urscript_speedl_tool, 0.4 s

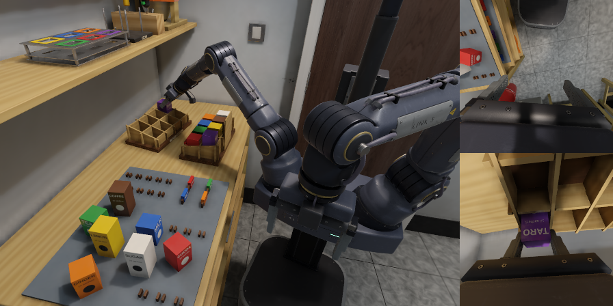R -301 541 1205, -62 74 24, -36 0 -93, 49. L 151 387 296, 0 100 0, 90 0 -44, 110. Base. Camera 655, 3 57 82, 100 -5 0

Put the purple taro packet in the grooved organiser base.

speedl(in_tool([0.000, 0.000, 0.001, 0.00, -0.01, 0.00]), a=5) # right
rq_move(107) # right
speedl(in_tool([0.000, 0.000, 0.000, 0.00, 0.00, 0.00]), a=5) # left
rq_move(0) # left
set_base([0.000, 0.000, 0.000])
